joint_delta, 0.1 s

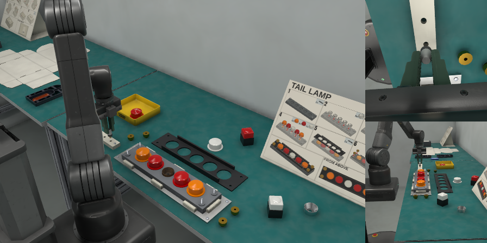R joints -57 31 103 0 45 -32, 334 304 73, 0 0 -100, 100 -1 0, 14. Torso joints 410. Base. Camera -335 -735 902, 60 58 -55, 69 -73 -2

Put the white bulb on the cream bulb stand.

R500514506500480500486 B500500500
